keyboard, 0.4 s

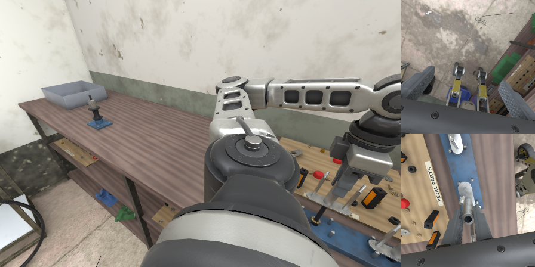R 310 290 245, 1 100 0, -55 1 -84, 19. L -426 98 -83, 0 100 0, 27 0 96, 110. Base. Head -74 32. Camera 455, 0 52 85, 100 0 0

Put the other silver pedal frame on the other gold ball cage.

R> f48 x9
